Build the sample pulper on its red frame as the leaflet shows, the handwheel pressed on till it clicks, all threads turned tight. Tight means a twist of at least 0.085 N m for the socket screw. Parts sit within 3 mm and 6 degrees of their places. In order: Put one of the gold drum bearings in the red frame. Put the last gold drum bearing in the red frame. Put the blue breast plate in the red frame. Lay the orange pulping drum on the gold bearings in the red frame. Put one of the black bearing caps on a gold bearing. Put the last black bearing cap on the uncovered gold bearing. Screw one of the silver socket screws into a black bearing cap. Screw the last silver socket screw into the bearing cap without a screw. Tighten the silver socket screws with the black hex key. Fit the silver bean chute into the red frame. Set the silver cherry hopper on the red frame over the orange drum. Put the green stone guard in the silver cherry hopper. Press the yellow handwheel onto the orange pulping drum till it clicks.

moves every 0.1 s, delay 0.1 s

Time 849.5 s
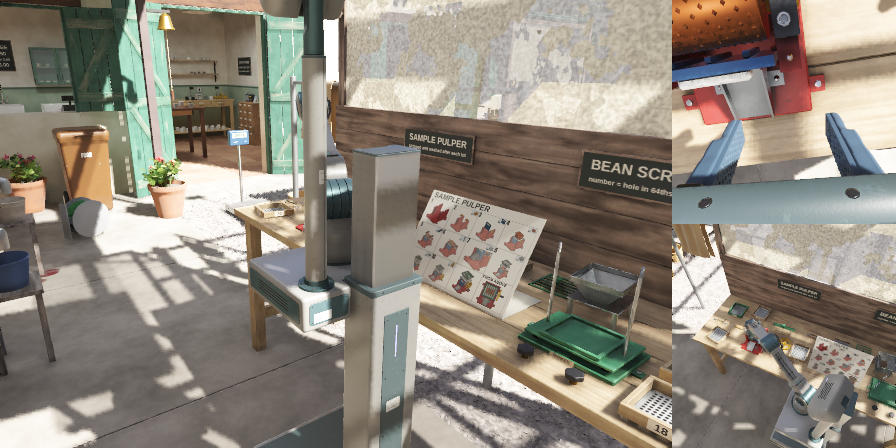C518 R489624710504600504551501414067e485523631

R546476457500510501500
R548480455500510500500
R548482455499510500460
R548482455499510500460
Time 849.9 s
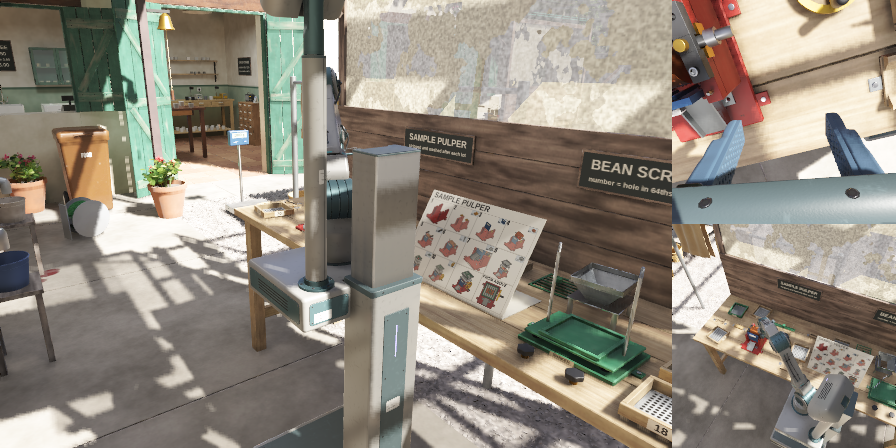C518 R508613692504600503539502408067e493508617

R549482455500510501472
R549481455500510501500
R548482455499510500500
R547482456499510500500
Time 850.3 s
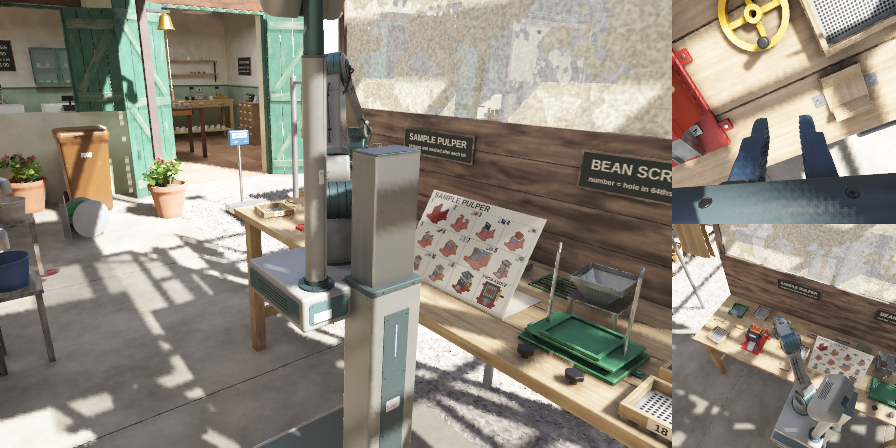C518 R528606674503600503525502403024e501498603

R548482455500510500500
R549481455500510500500
R548481455499510500500
R548482456499510500500
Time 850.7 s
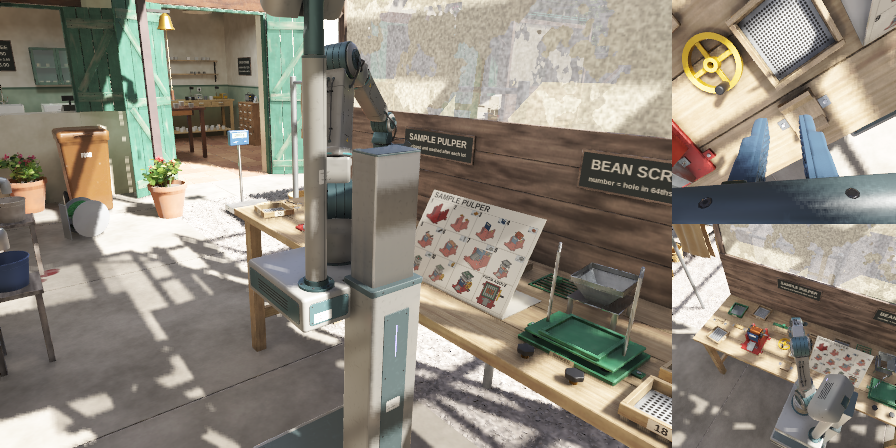C518 R548598655503600503511502401024e507492590

R548482455499510500500
R548483455500510500500
R548485455500510500500
R548489455500510500500
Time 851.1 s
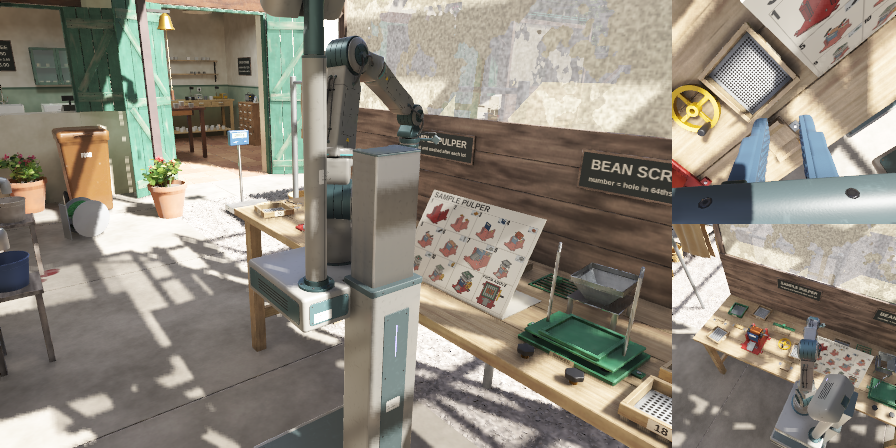C518 R567591636502600502497502400024e511490581

R548492455499510501500
R548496455499510501500
R548499455499510500500
R548500455500511500500
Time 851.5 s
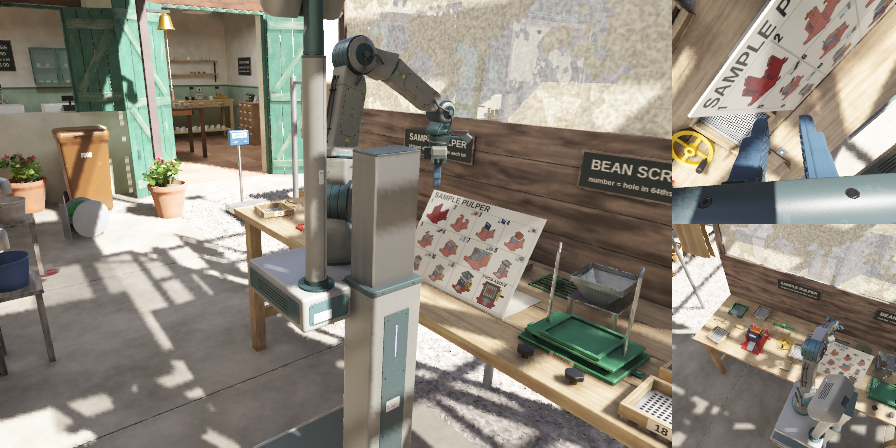C518 R587587618501600501482502402024e516490580

R548500455500511500500
R549500455500510500500
R548500455499510500500
R548500455499510500500
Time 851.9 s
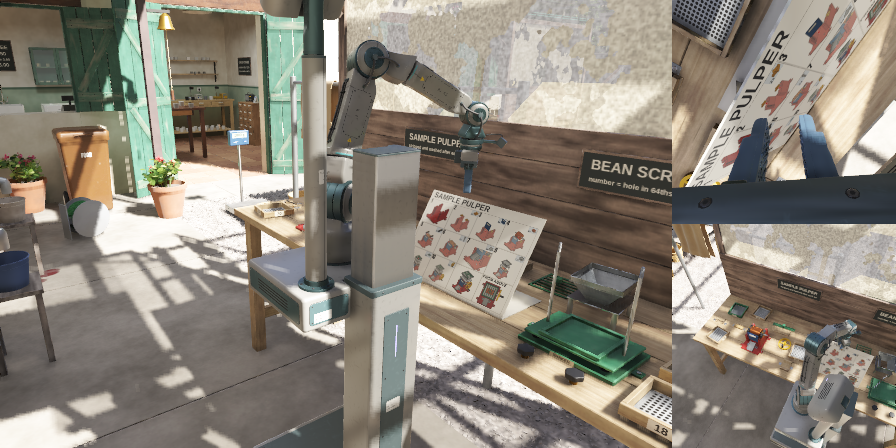C518 R607587599501600501468502405024e527494586

R548500455500510500500
R548500455500510500500
R548500454500510500500
R547500455499510500500
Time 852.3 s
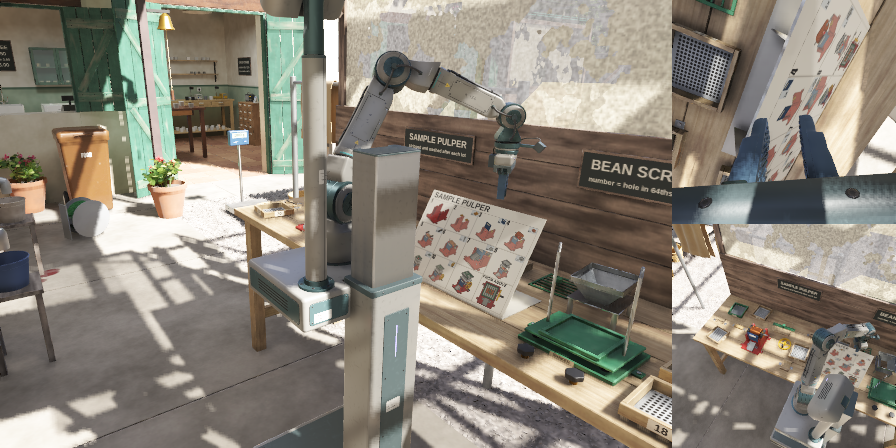C518 R627587580500600501454501411024e544501589

R547503456499510500500
R546507457500510499500
R543516459500509499500
R539527462500508500500
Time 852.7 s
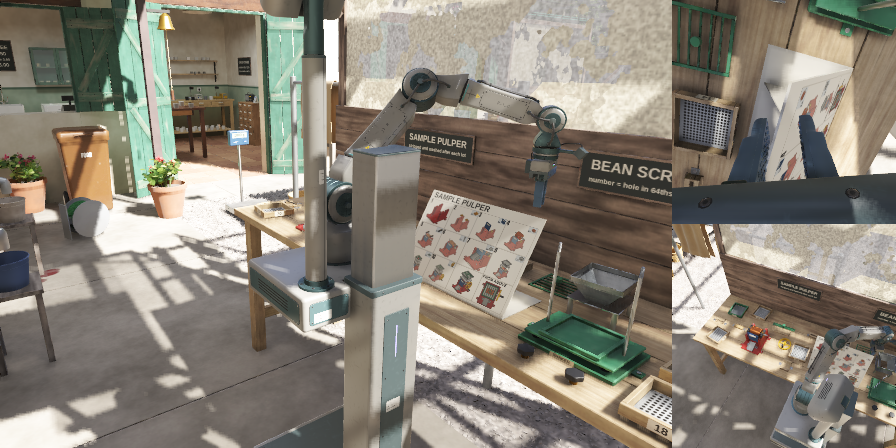C518 R647588562500600500442500419024e564513585

R535539467500507500500
R531548471500507500500
R528552474500506499500
R526553476500505499500
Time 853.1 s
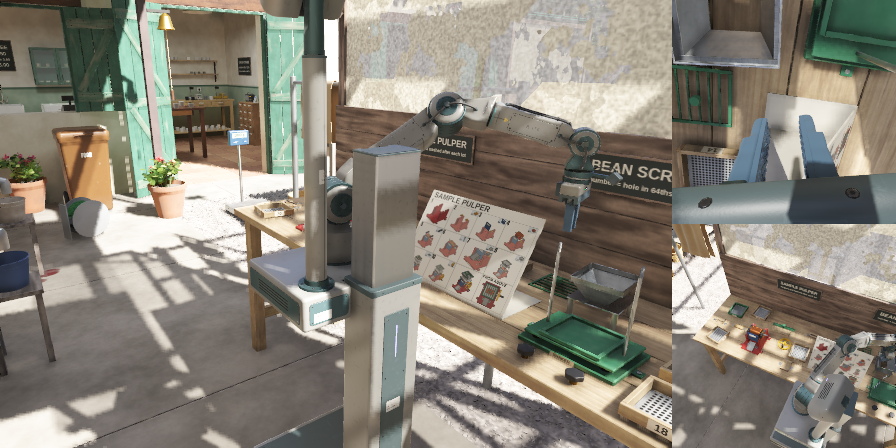C518 R662603548499600500433500426024e581529576

R523547479500505499500
R518537484500504499500
R511523490
R504510496
